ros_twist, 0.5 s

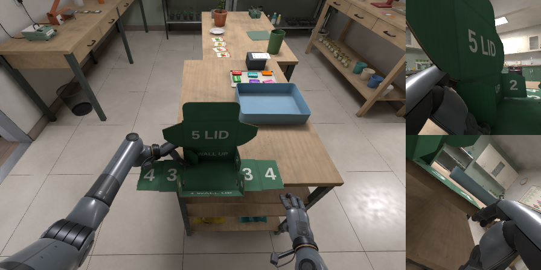R 362 -297 739, 53 -8 -85, 84 -14 53, 96, tips 16 -13 122, 29 104 124, 6 107 125, -18 107 121. L 568 39 813, -12 -81 -58, -65 50 -57, 55, tips 20 -11 121, 27 -83 125, 6 -83 125, -16 -84 121. Base. Head 0 49. Camera 123 0 1438, 66 0 -75, 0 -100 0

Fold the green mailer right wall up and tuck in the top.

right_twist: {linear: {x: 0.050, y: 0.000, z: 0.032}, angular: {x: 0.00, y: 0.00, z: 0.00}}
right_gripper: {position: 0.096}
right_thumb: {thumb_x: 0.000, thumb_y: 0.000, thumb_z: 0.000}
right_index: {index_x: 0.000, index_y: 0.000, index_z: 0.000}
right_middle: {middle_x: 0.000, middle_y: 0.000, middle_z: 0.000}
right_ring: {ring_x: 0.000, ring_y: 0.000, ring_z: 0.000}
left_twist: {linear: {x: 0.000, y: 0.000, z: 0.002}, angular: {x: 0.00, y: 0.00, z: 0.00}}
left_gripper: {position: 0.067}
left_thumb: {thumb_x: 0.000, thumb_y: 0.000, thumb_z: 0.000}
left_index: {index_x: 0.000, index_y: 0.000, index_z: 0.000}
left_middle: {middle_x: 0.000, middle_y: 0.000, middle_z: 0.000}
left_ring: {ring_x: 0.000, ring_y: 0.000, ring_z: 0.000}
cmd_vel: {linear: {x: 0.000, y: 0.000}, angular: {z: 0.000}}
head: {pan: 0.00, tilt: 0.00}
